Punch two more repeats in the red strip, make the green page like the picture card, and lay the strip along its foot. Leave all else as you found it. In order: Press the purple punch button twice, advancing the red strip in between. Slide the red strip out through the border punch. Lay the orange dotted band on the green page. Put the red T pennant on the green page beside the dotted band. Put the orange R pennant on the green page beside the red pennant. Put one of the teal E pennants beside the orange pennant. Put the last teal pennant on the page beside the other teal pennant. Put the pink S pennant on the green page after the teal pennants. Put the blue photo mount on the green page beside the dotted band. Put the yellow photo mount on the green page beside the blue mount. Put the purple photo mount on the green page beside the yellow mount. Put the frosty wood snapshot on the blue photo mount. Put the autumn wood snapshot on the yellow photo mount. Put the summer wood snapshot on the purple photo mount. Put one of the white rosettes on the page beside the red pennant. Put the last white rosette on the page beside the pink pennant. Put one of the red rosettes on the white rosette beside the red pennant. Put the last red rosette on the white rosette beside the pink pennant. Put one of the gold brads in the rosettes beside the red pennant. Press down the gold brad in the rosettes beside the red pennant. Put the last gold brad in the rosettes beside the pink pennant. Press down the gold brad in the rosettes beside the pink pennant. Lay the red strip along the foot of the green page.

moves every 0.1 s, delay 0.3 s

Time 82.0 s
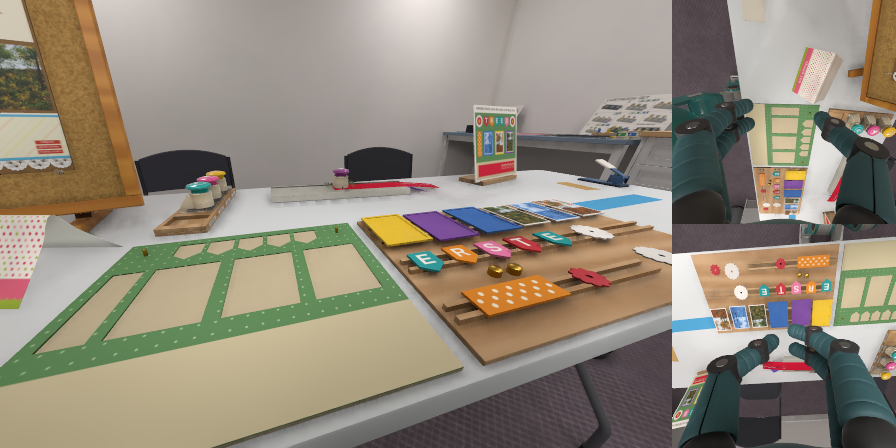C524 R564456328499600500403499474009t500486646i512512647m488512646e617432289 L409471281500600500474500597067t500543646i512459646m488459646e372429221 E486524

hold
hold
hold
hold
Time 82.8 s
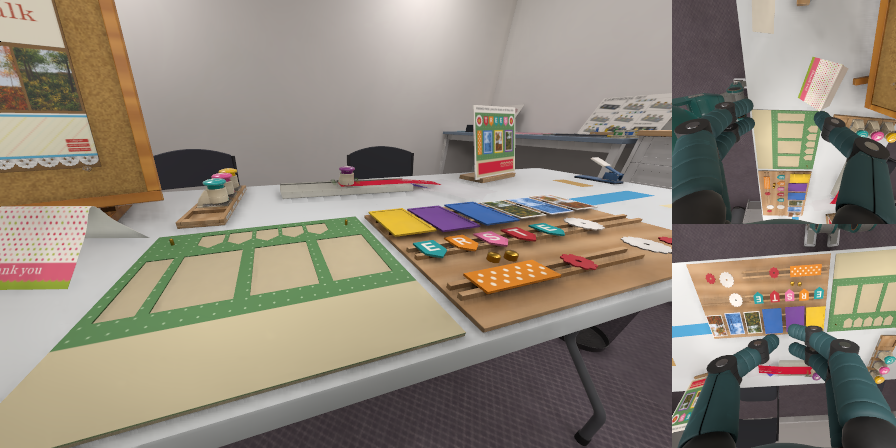C524 R564456328499600499403499474009t500486646i512512647m488512646e616432287 L409471281500600500474500597067t500543646i512459646m488459646e371429220 E486524

Rt500453502i500545502m500544503
Rt500450495i500544497m500544497
Rt500467494i500534494m500533494
Rt500484495
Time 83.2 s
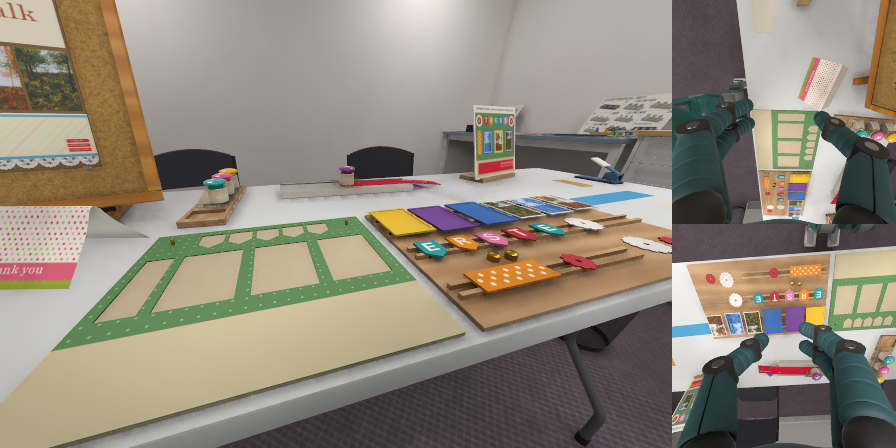C524 R564456328499600499403499474049t500467651i512532652m488533652e616432287 L409471281500600500474500597067t500543646i512459646m488459646e371429220 E486524

Rt500495498
hold
R500502499500499500500t500507500i500494500m500495499
R498508497500495500500t500513500i500488500m500489500
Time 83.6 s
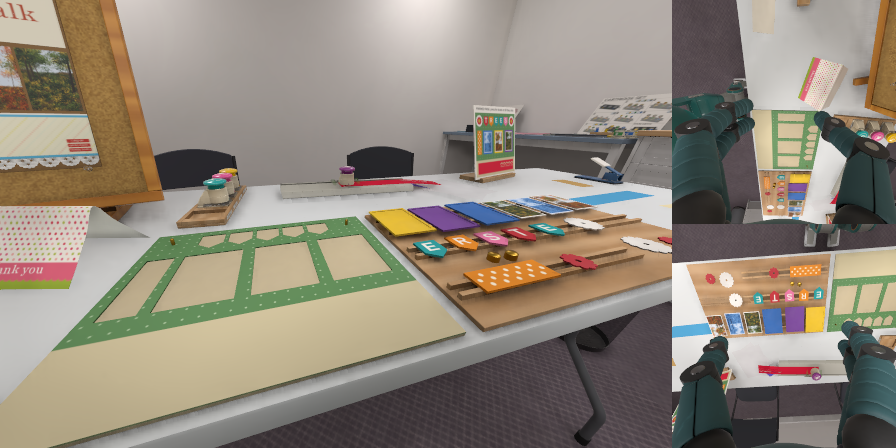C524 R564456328499600499403499474126t500426646i512572647m488572647e616432287 L409471281500600500474500597067t500543646i512459646m488459646e371429220 E486524

R496518493500489500500t500512500i500488500m500489500
R494533488500481500500t500509500i500489500m500489500
R492545483500474501500t500506500i500489500m500489500
R490552480500469501500t500505500i500489500m500489500
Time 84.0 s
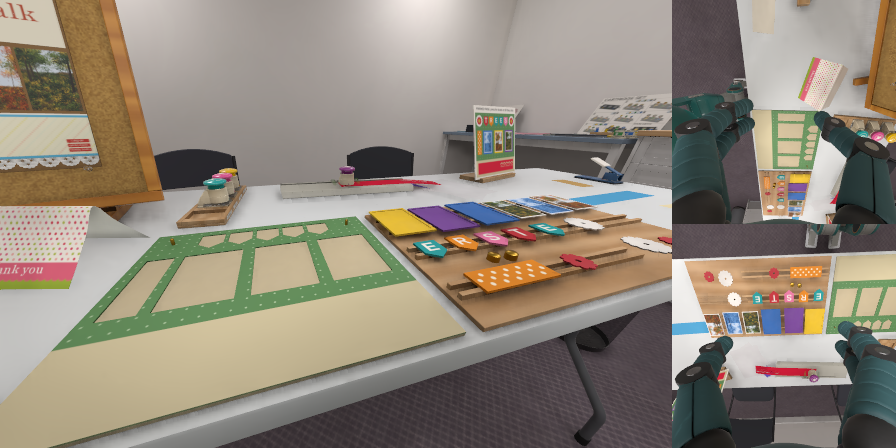C524 R564458328499600499405499469112t500435646i512564647m488565647e616433287 L409471281500600500474500597067t500543646i512459646m488459646e371429220 E486524

R489556479500466501500t500505500i500489500m500489500
R489556479499466501500t500506500i500489497m500489498
R489556479499466501500t500507499i500489492m500489493
R489556478500466501500t500508499i500488486m500488487
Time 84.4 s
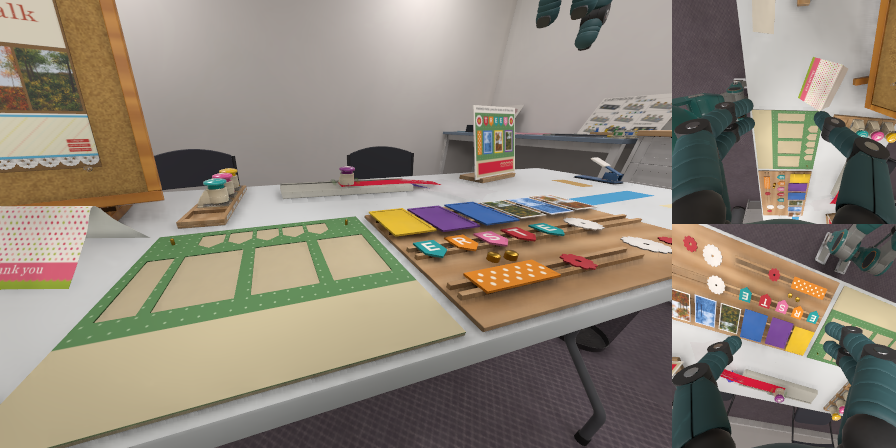C524 R560478320500600500425499434091t500443646i512551647m488552647e621437283 L409471281500600500474500597067t500543646i512459646m488459646e371429220 E486524

R489557478500466501500t500509497i500488487m500488486
R489557480500466501500t500509494i500490492m500490491e497508509
R490556482500467501500t500509491i500497497m500497496e494508513
R492550485500471501500t500513487i500498499m500497499e493512515
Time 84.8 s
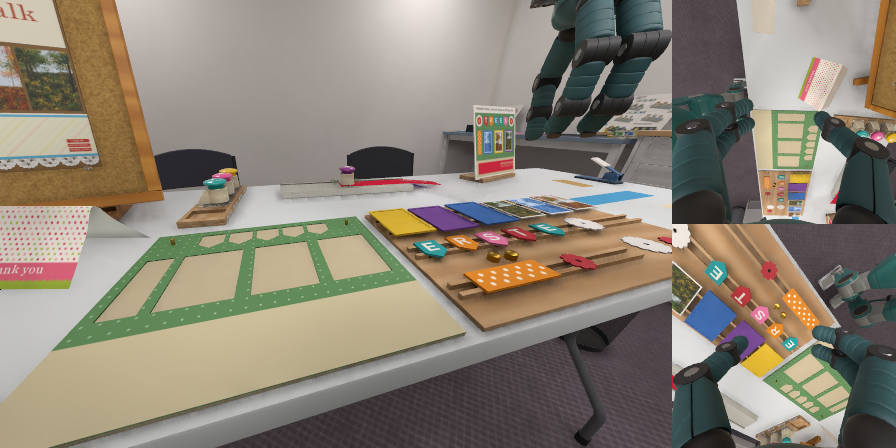C524 R555503311500600499467499405066t500452645i512535636m488536637e623441282 L409471281500600500474500597067t500543646i512459646m488459646e371429220 E486524

R494543488500476501500t500511489i500498499m500498499e492514515
R497531492500483500500t500507496
R499519497500491500500t500500504i500494498m500494498
R500512499500496500500t500494504i500499500m500499500
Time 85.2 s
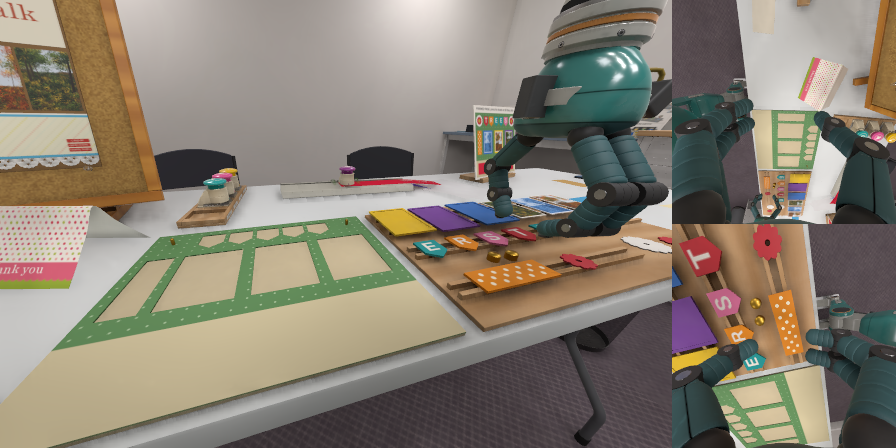C524 R551526304500600498513498401045t500467633i512529631m488529631e621446287 L409471281500600500474500597067t500543646i512459646m488459646e371429220 E486524

R500507500t500499497i500501500
R500504500t500502496
R500503500t500504496
hold
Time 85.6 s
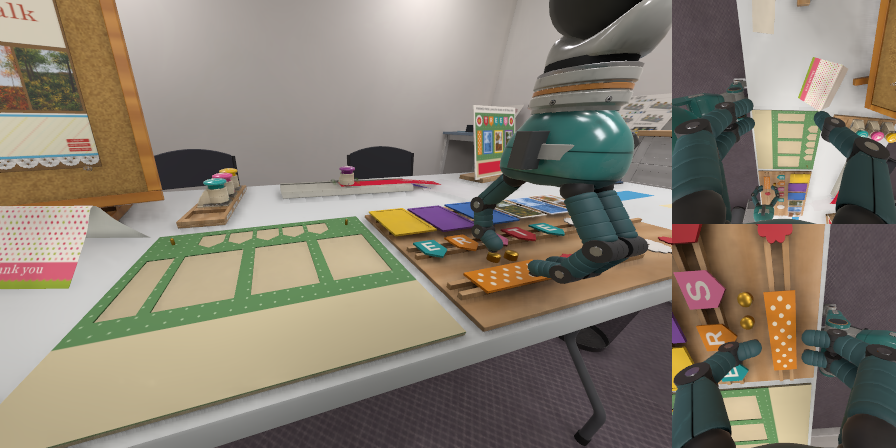C524 R550534303501600498527498404041t500467634i512525630m488526630e619449291 L409471281500600500474500597067t500543646i512459646m488459646e371429220 E486524

hold
Rt500501500
hold
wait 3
R500502500501500500500
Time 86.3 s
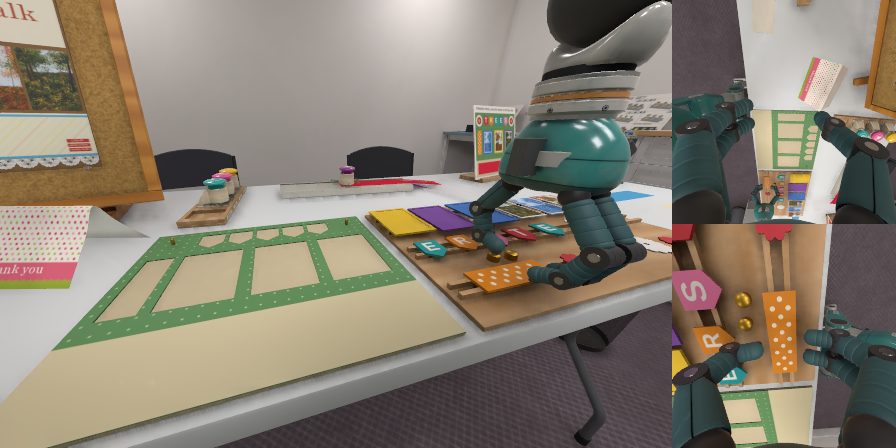C524 R550535303501600498526498403039t500471629i512527630m488527631e619450291 L409471281500600500474500597067t500543646i512459646m488459646e371429220 E486524

R500504500
R500506500501500501500
R500506501
R500506500501500500500
R500506500501500500500
R500505500
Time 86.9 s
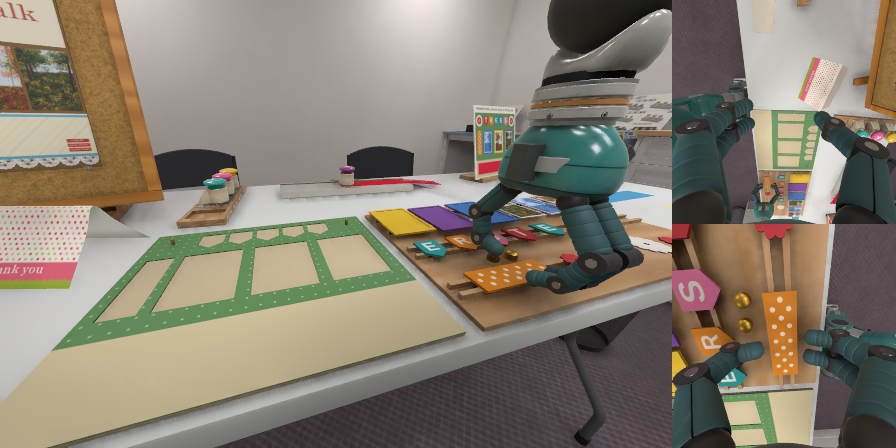C524 R550536303500600500526500403039t500471629i512527630m488527631e619450291 L409471281500600500474500597067t500543646i512459646m488459646e371429220 E486524

hold
hold
hold
Rt500507500i500494500m500493500
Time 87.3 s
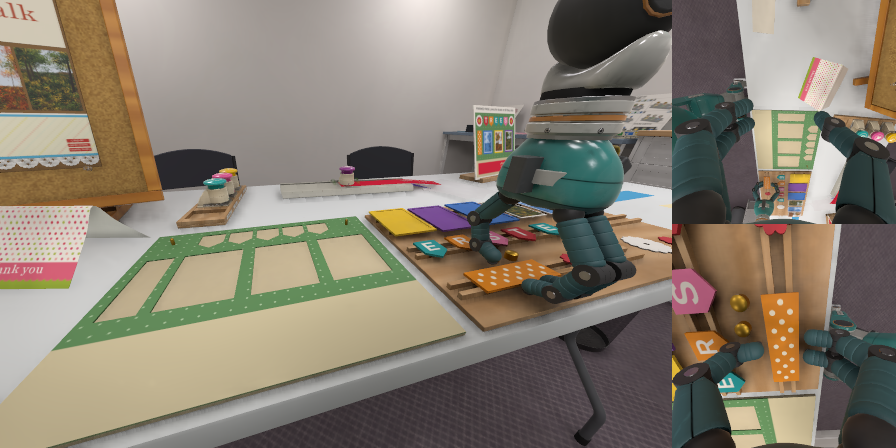C524 R550539303500600501526501403039t500471629i512527630m488527631e619452292 L409471281500600500474500597067t500543646i512459646m488459646e371429220 E486524

Rt500505500i500497500m500498500
Rt500502500i500499500
Rt500502500i500496500m500495500
Rt500507500m500495500
Rt500503500i500495500m500495500
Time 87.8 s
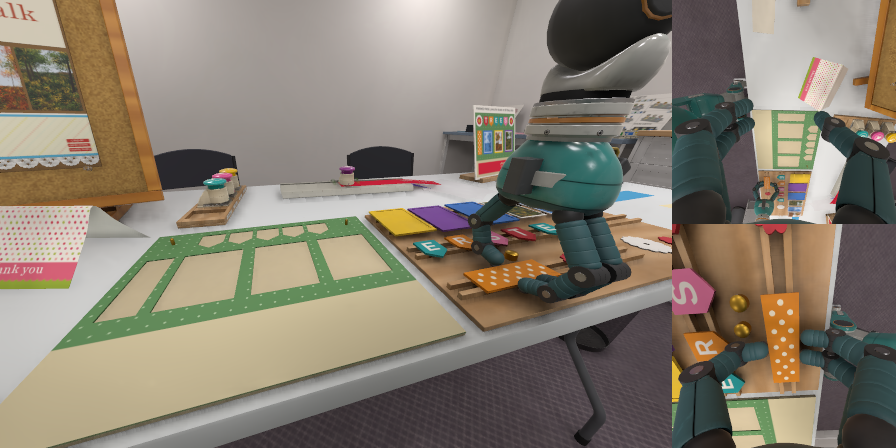C524 R550539303500600501526501403031t500476629i512524630m488524631e618452292 L409471281500600500474500597067t500543646i512459646m488459646e371429220 E486524

Rt500498500i500496501m500500499
Rt500500499i500499500m500498499
hold
Rt500503499m500498500
hold
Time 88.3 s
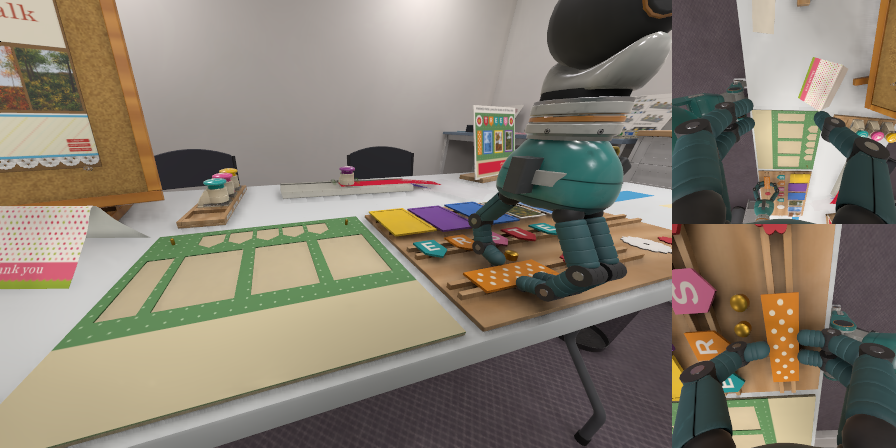C524 R550539303500600501526501403027t500476630i512520631m488521631e618452292 L409471281500600500474500597067t500543646i512459646m488459646e371429220 E486524

Ri500499500
hold
R500499500
R500494500
R498485500500502500500
R493474500500507500500
R483468500500513500500
R466468501500519500500i500498499m500497499
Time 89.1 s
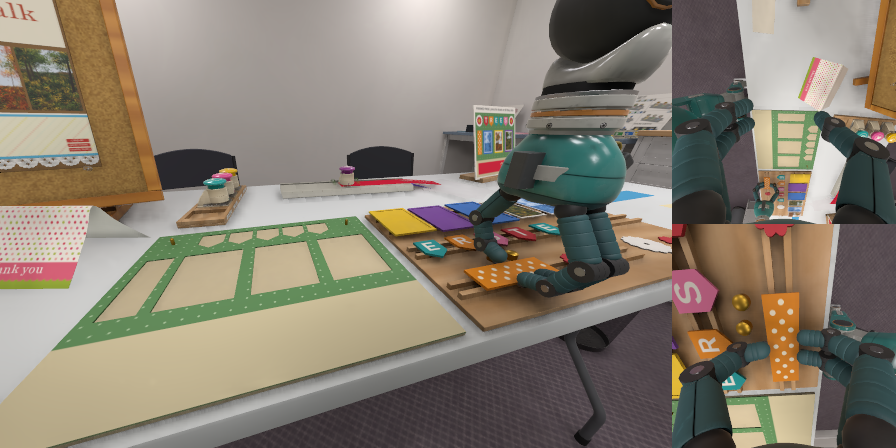C524 R550537303500600501526501403026t500478629i512520631m488520631e619451292 L409471281500600500474500597067t500543646i512459646m488459646e371429220 E486524

R451473502499522500500e461494537
R442483501499523500500
R438492501500524499500
R437497501500525500500
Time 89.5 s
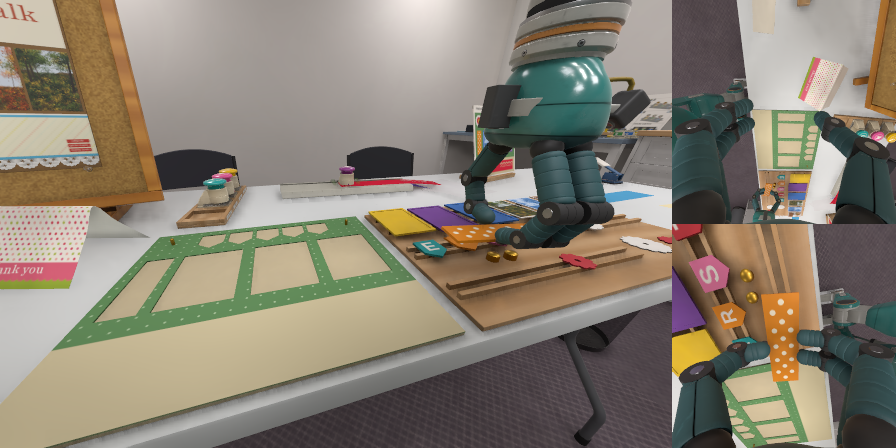C524 R539524303499600501504501400026t500477630i512520631m488520631e614448295 L409471281500600500474500597067t500543646i512459646m488459646e371429220 E486524

R436499501500525501500e434502528
R436500500500525500500e432500521
R436500500500524500500
R436500501500524501500
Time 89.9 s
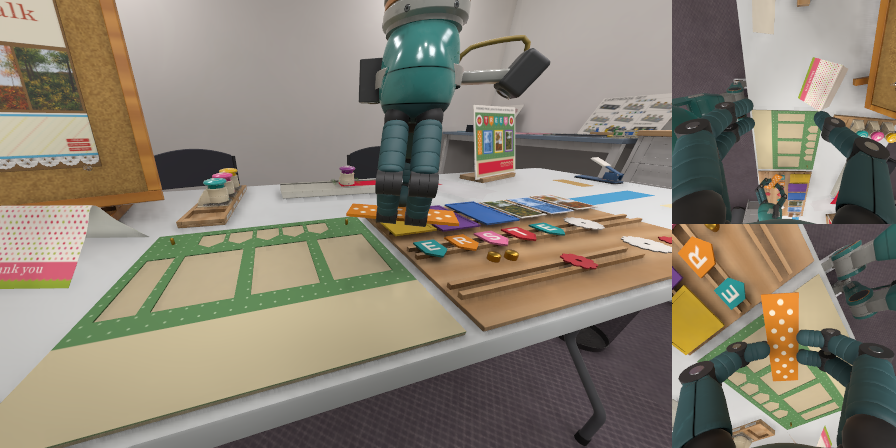C524 R513520303500600500468500405026t500477630i512520630m488520631e589448313 L409471281500600500474500597067t500543646i512459646m488459646e371429220 E486524

R436501501500524501500
R436501501500524501500e440502497
R436503501501524501500
R437508501501524501500
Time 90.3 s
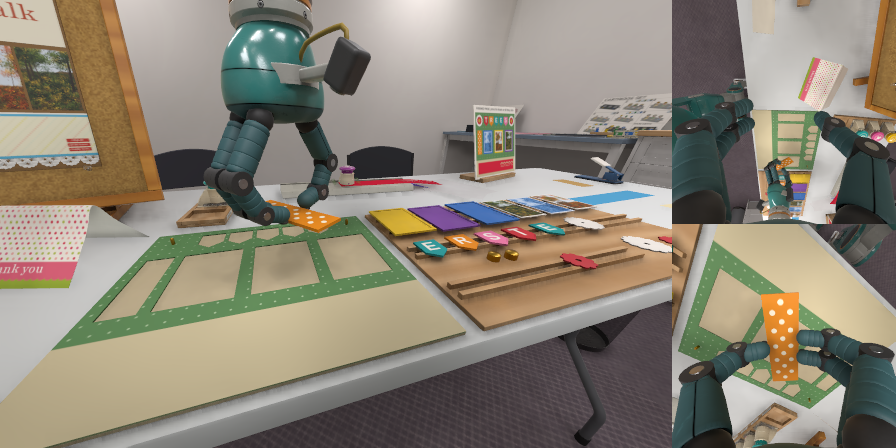C524 R485520303500600500437500423026t500477630i512520630m488520631e560449320 L409471281500600500474500597067t500543646i512459646m488459646e371429220 E486524

R442516501500523501500
R453525501500521501500
R466530501501518501500e468517487
R482528501501513501500
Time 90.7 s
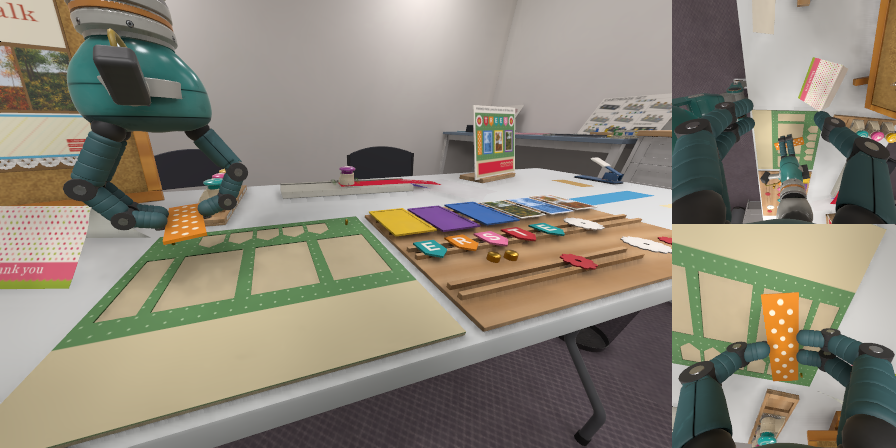C524 R458523303500600500413500450026t500477630i512520630m488520631e533452316 L409471281500600500474500597067t500543646i512459646m488459646e371429220 E486524

R493522501501509501500
R498515501
R499510501
R500507501500500501500
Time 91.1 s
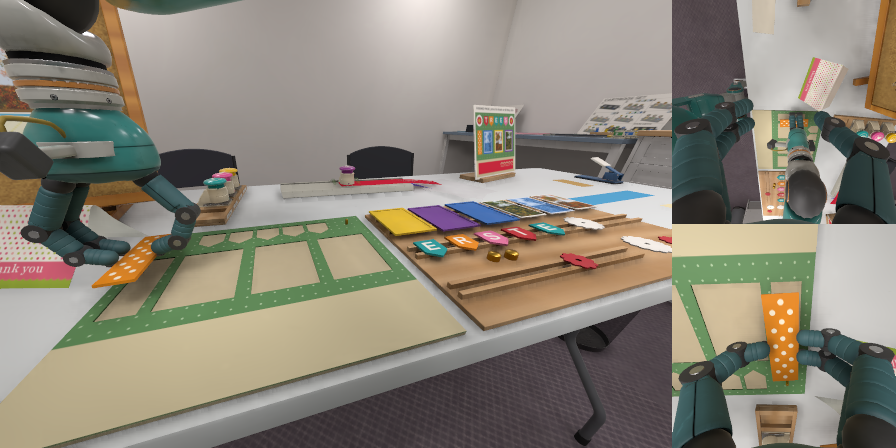C524 R445534303499600500404500472026t500477630i512520630m488520631e518459311 L409471281500600500474500597067t500543646i512459646m488459646e371429220 E486524

R501505500
hold
R500501500
hold
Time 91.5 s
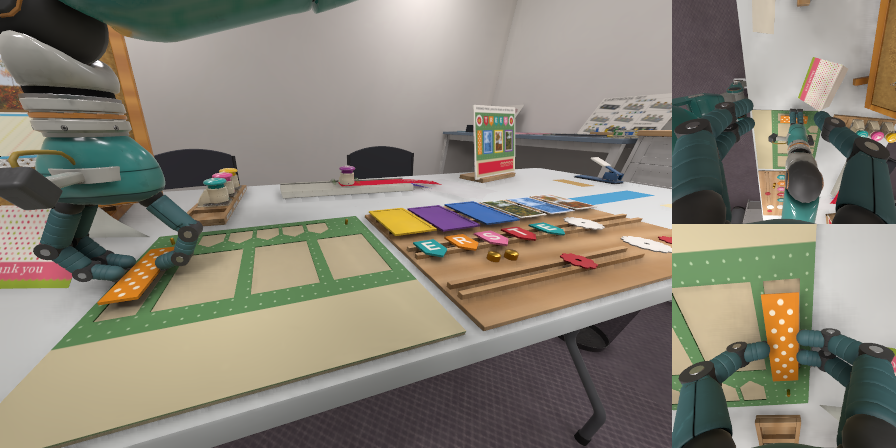C524 R445538303498600500403499474026t500477630i512520630m488520631e518462310 L409471281500600500474500597067t500543646i512459646m488459646e371429220 E486524

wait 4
R500502495500499500500
R500503491500498500500
R499504493
R499503498
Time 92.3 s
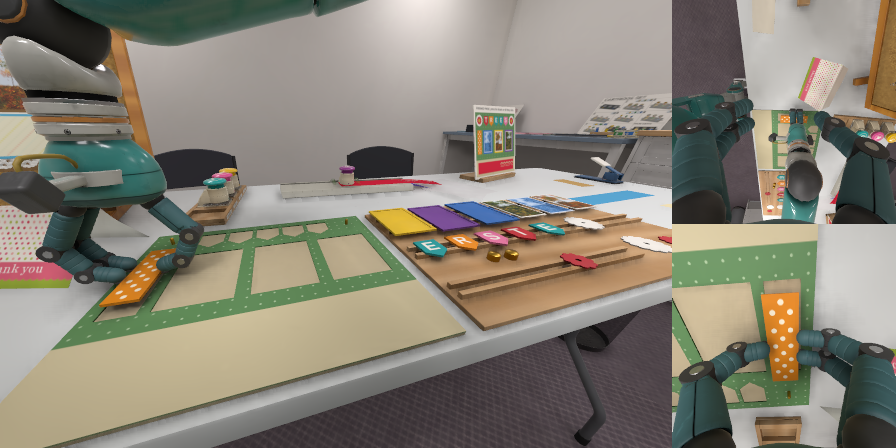C524 R445539303498600500403498474026t500477630i512520630m488520631e518463311 L409471281500600500474500597067t500543646i512459646m488459646e371429220 E486524

hold
hold
hold
hold
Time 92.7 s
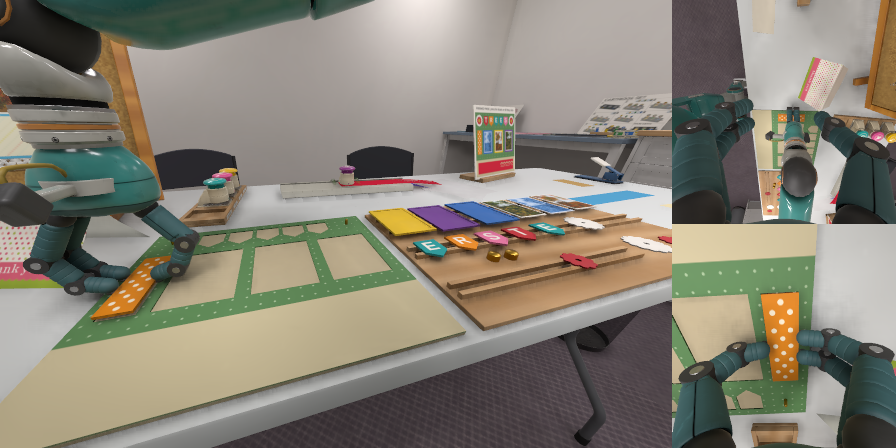C524 R444540301498600500404499472026t500477630i512520630m488520631e517464310 L409471281500600500474500597067t500543646i512459646m488459646e371429220 E486524

hold
Rt500501500i500499500m500498499
Rt500501500i500499500m500499500
Rt500498500i500502500m500502500
Rt500497500i500504500m500503500
Rm500504500
Rm500503500
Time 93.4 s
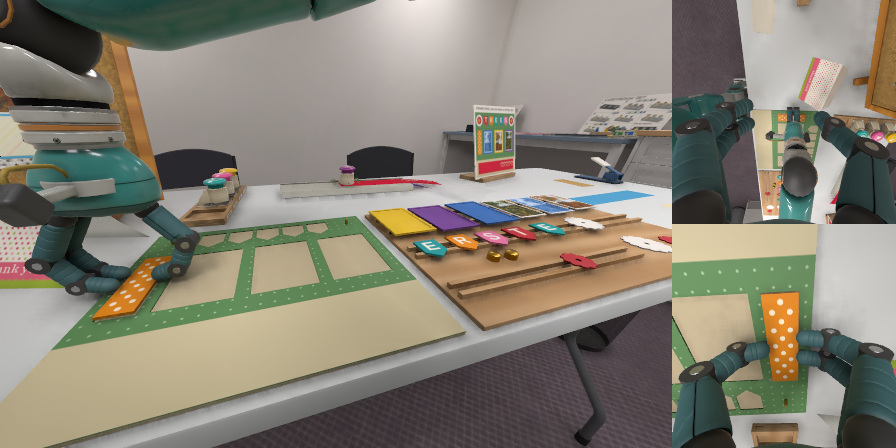C524 R444540301498600500404498472026t500477630i512520630m488520631e517464310 L409471281500600500474500597067t500543646i512459646m488459646e371429220 E486524

hold
hold
hold
hold
R501492500t500499500i500502500m500502500
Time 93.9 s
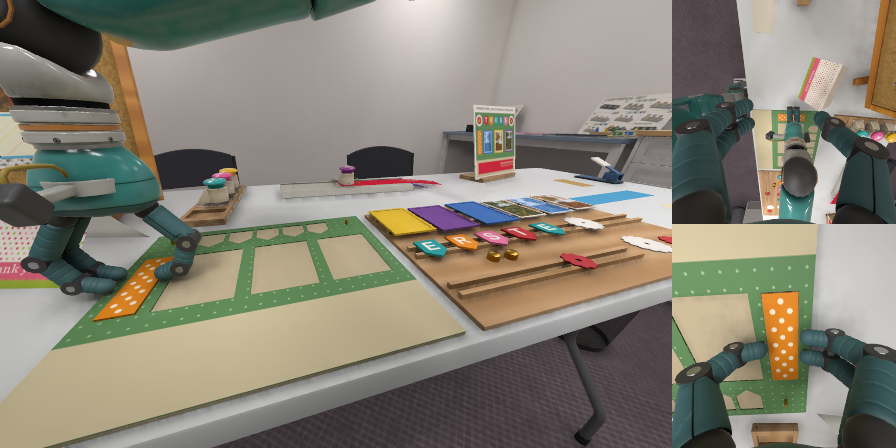C524 R444540301498600500404498472032t500474630i512524631m488524631e517464310 L409471281500600500474500597067t500543646i512459646m488459646e371429220 E486524

R503481500
R511467503e514477506
R523459505e525471510
R540463509e541474515
R555475512e554482517
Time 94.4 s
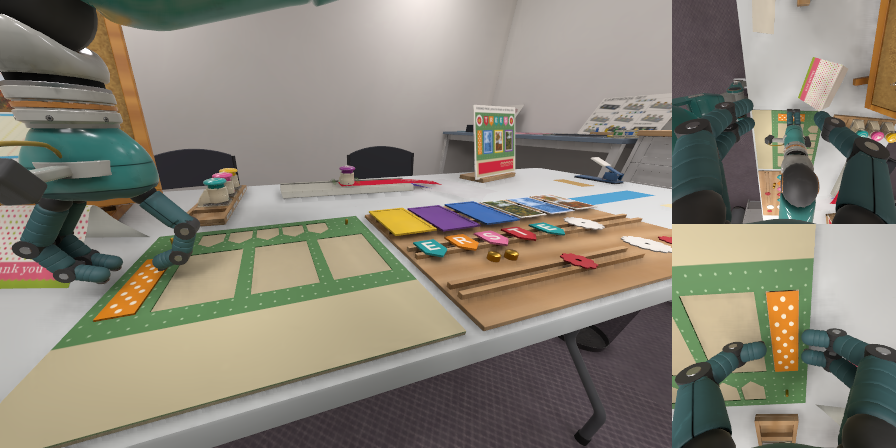C524 R445535301498600500404498472035t500474630i512525631m488526631e518462311 L409471281500600500474500597067t500543646i512459646m488459646e371429220 E486524

R562487514499501499500e561488515
R564495514e562491510
R564500514e562494505
R564500514
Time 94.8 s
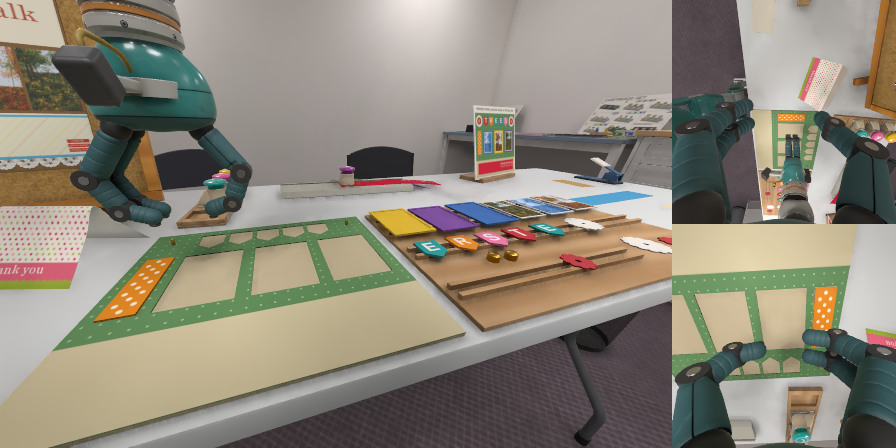C524 R464521305498600501404498473035t500473630i512526631m488526631e535451317 L409471281500600500474500597067t500543646i512459646m488459646e371429219 E486524

R565501514
R563500514
R563500514e563497483
R564500514e561495477 Le501498500
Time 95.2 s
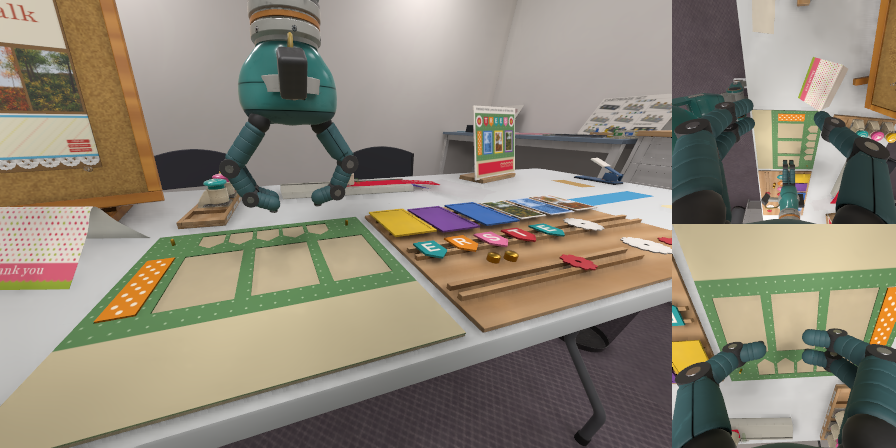C524 R492521312498600500404498473035t500473630i512526631m488526631e563448319 L409471281500600500474500597067t500543646i512459646m488459646e371429219 E486524

R564501514499501500500e560496471
R564501513e555499467
R563499514e551496463
R563500514e545496461
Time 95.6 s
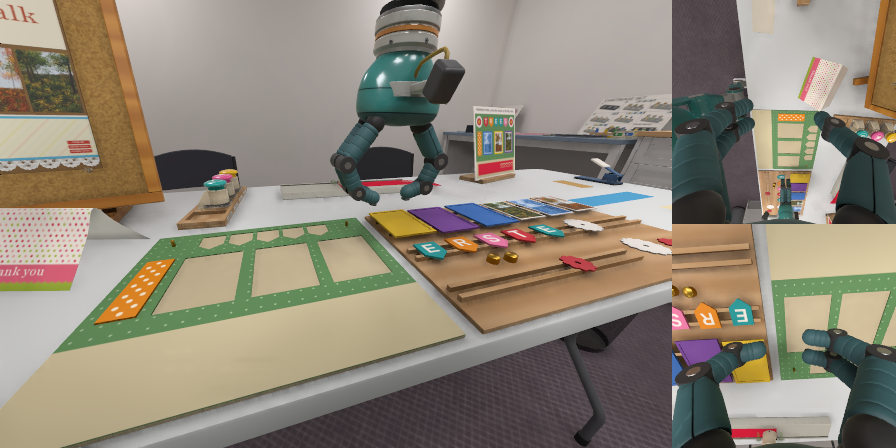C524 R520521318498600500404498473035t500473630i512526631m488526631e590447312 L409472281500600500474500597067t500543646i512459646m488459646e371429219 E486524

R562503514e537497462
R562508514
R557517513
R547525511
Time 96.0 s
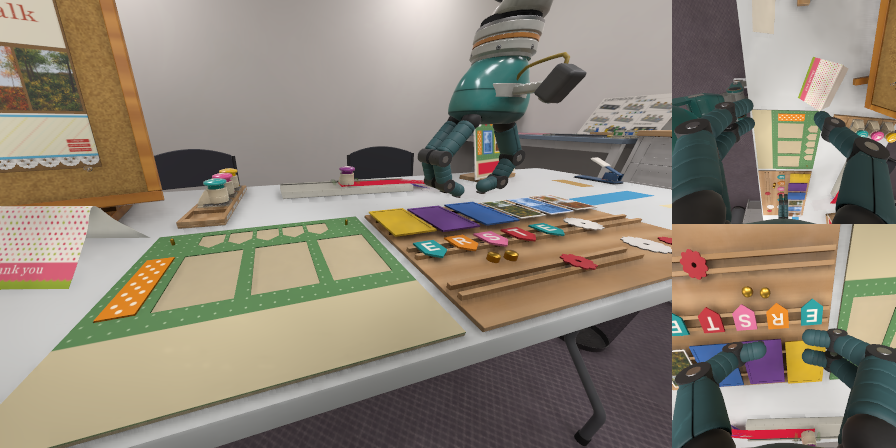C524 R547521324498600500403498474035t500473630i512526631m488526631e613446297 L409471281500600500474500597067t500543646i512459646m488459646e371429219 E486524

R531527507
R515523503
R505517501501501500500
R500511500
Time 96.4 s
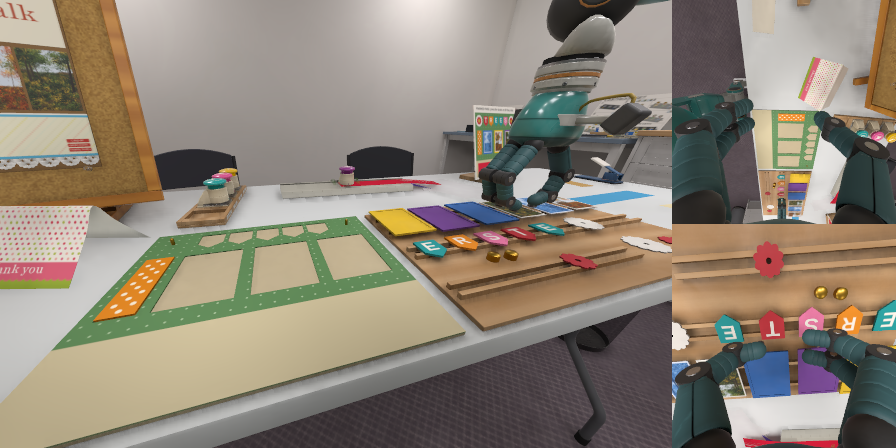C524 R570529329498600499403498474035t500473630i512526631m488526631e624446284 L409471281500600500474500597067t500543646i512459646m488459646e371429219 E486524

R499507500
R500504500
R500502500
hold
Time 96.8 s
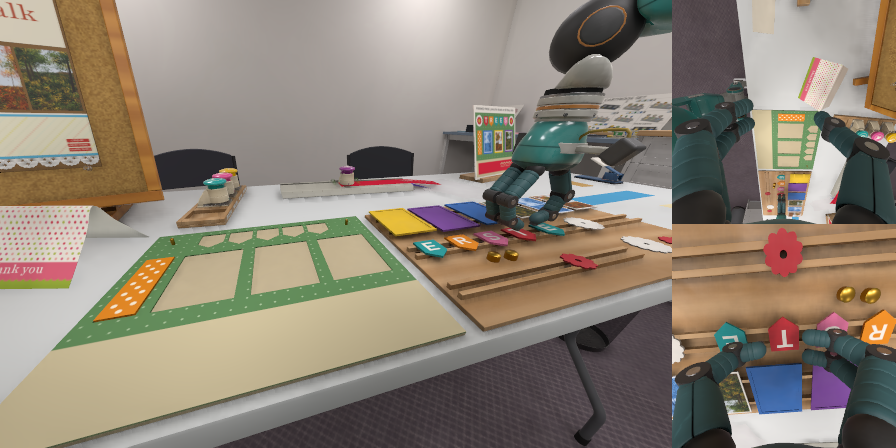C524 R572535330498600500403498475035t500473630i512526631m488526631e624448283 L409471281500600500474500597067t500543646i512459646m488459646e371429219 E486524

hold
R500500500
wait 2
R500501500500500499500
R499503499500499499500
R499504499500499499500
R499505499
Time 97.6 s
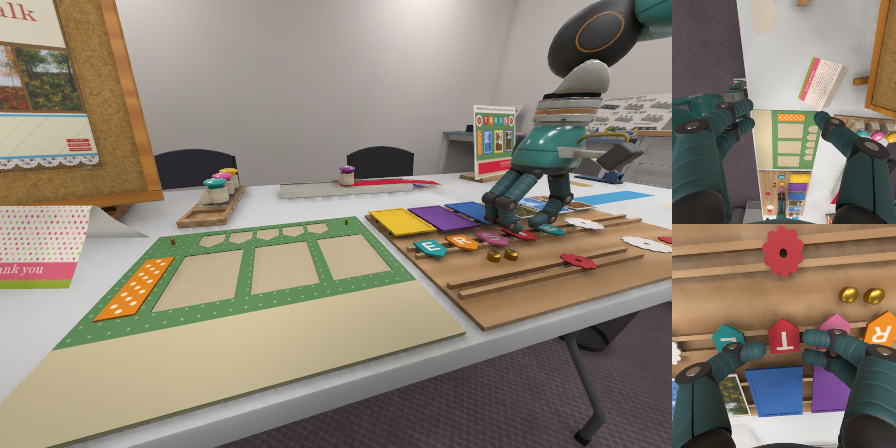C524 R572536330498600500403498475035t500473630i512526631m488526631e624448284 L409471281500600500474500597067t500543646i512459646m488459646e371429219 E486524

R500506500
R500505500
hold
R501500500
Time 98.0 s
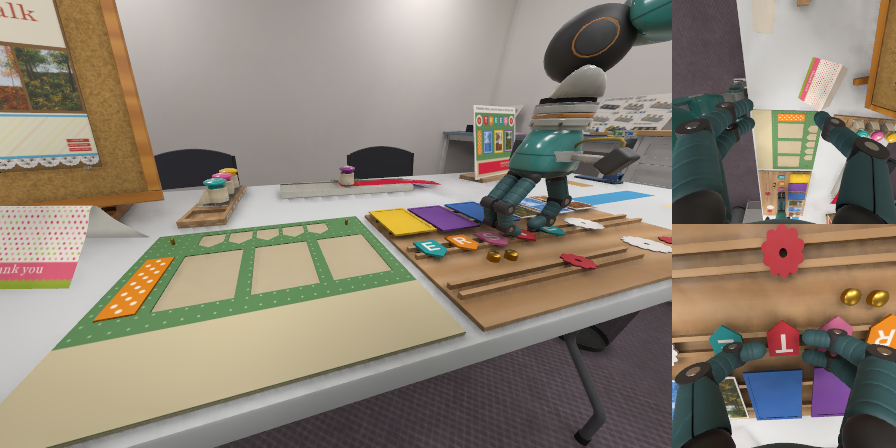C524 R572538329500600500403500474035t500473630i512526631m488526631e623449285 L409471281500600500474500597067t500543646i512459646m488459646e371429219 E486524

hold
hold
R500500500
hold
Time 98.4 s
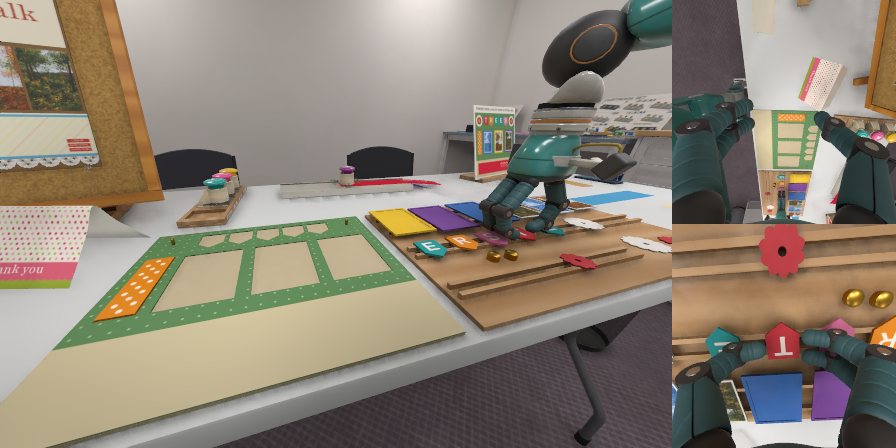C524 R572539329499600500404499474035t500473630i512525630m488526630e623449285 L409471281500600500474500597067t500543646i512459646m488459646e371429219 E486524

hold
Rt500506500i500495500m500495500
hold
Ri500495500m500495500
Rt500499499i500499500m500499500
Rt500500498m500499499
hold
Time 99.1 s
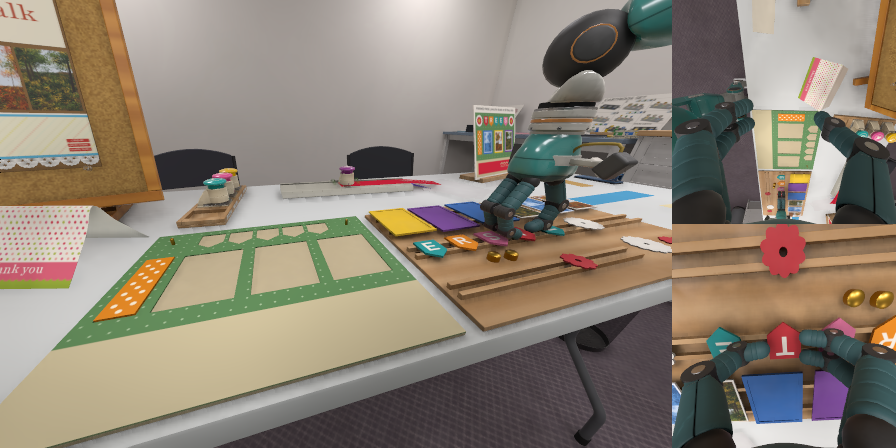C524 R572539329500600500403500474028t500477630i512522631m488523631e623449285 L409471281500600500474500597067t500543646i512459646m488459646e371429219 E486524

Rt500501499i500498499m500499499
Rm500499500
R500501501
Ri500499500
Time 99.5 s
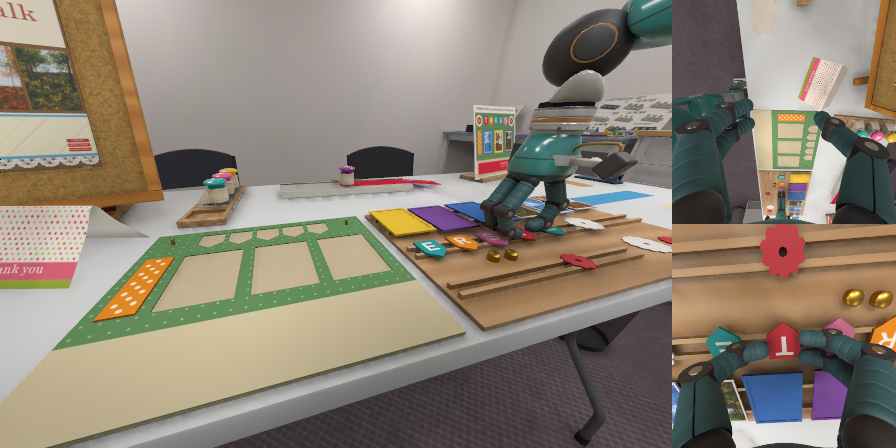C524 R572539329500600500403500474028t500477629i512522630m488522630e623449285 L409471281500600500474500597067t500543646i512459646m488459646e371429219 E486524

R500501500t500502500
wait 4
R500502500
hold
hold
R500496500
R499489500
R495477500
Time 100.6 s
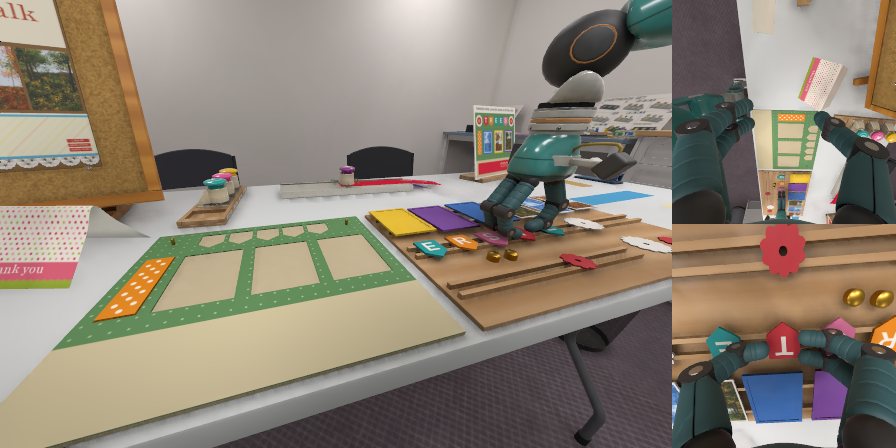C524 R572539330500600500403500474028t500477629i512522630m488522630e623449285 L409471281500600500474500597067t500543646i512459646m488459646e371429219 E486524

R487469500
R470467501
R454471500
R443481500
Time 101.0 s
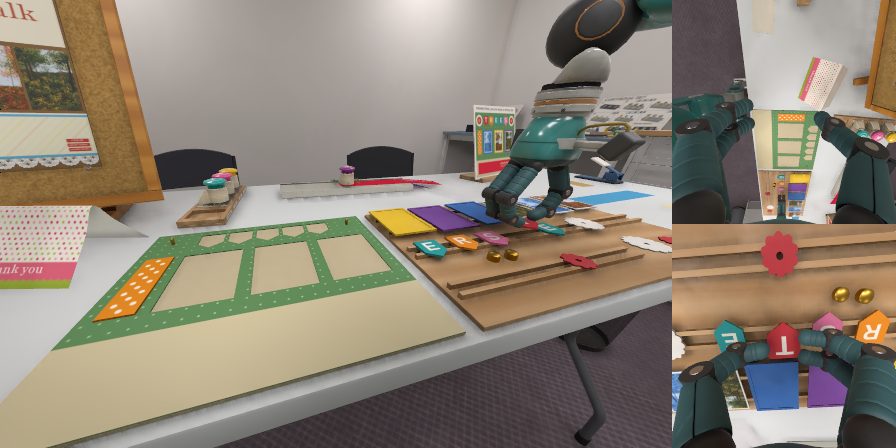C524 R570532329499600500403500474028t500477629i512522630m488522630e624448284 L409471281500600500474500597067t500543646i512459646m488459646e371429219 E486524

R438490500e463500540
R436496500
R437499499
R436501499
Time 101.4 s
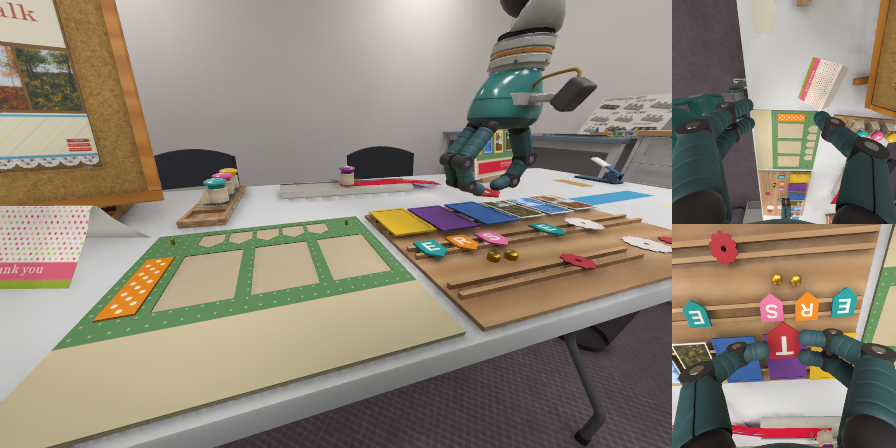C524 R550521329499600500403500474028t500477629i512522630m488522630e617447293 L409471281500600500474500597067t500543646i512459646m488459646e371429219 E486524

R435500500
R435500500e444504526
R436500500e444502520
R437500499e442502515
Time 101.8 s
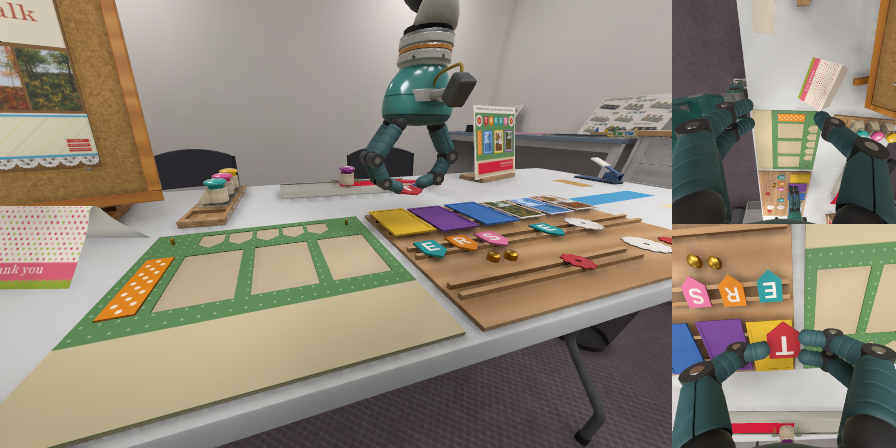C524 R522521329500600500403500474028t500477629i512522631m488522630e596449309 L409471281500600500474500597067t500543646i512459646m488459646e371429219 E486524

R436500499e441503510
R436501500501500501500
R436501500
R437507499
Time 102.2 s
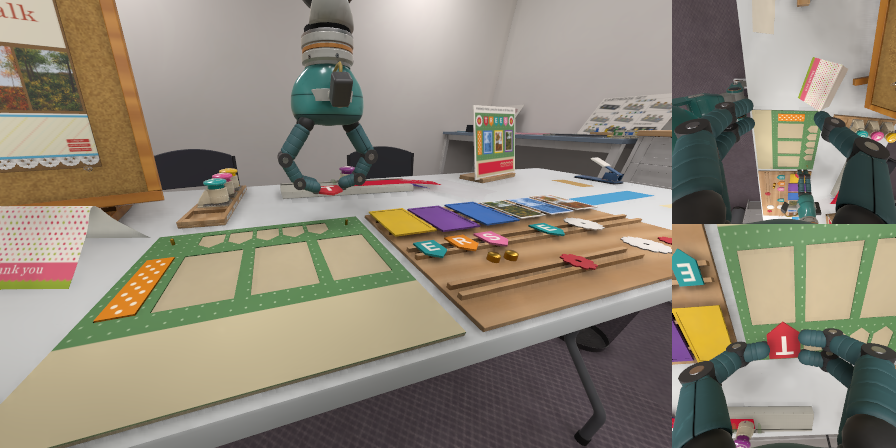C524 R494521328500600500403500474028t500477629i512522631m488522630e571451319 L409471281500600500474500597067t500543646i512459646m488459646e371429219 E486524

R439512500e440512491
R449522500e449514488
R461529500
R477528501
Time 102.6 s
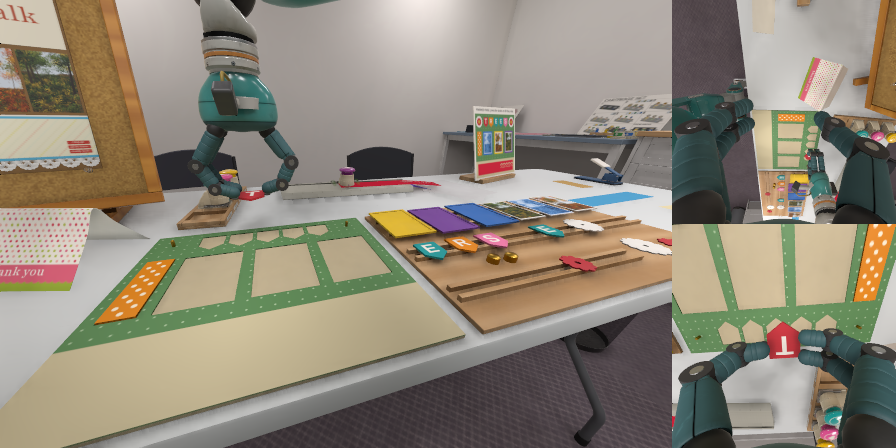C524 R466523328499600500403499474028t500477629i512522631m488522630e544455319 L409472281500600500475500597067t500543646i512459646m488459646e371429219 E486524

R491526501
R498517501
R500511500
R500507501501500501500
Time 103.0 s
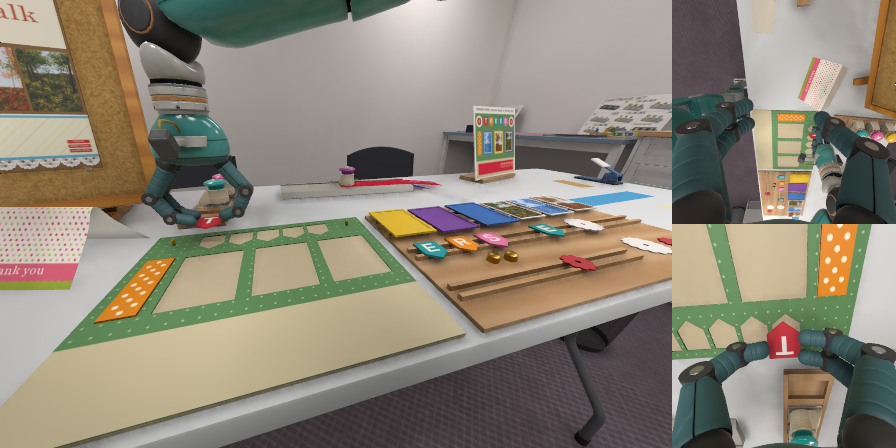C524 R452534328499600500403499474028t500477629i512522631m488522630e525462314 L409472281500600500474500597067t500543646i512459646m488459646e371429219 E486524

R500506501
R500504500
hold
hold
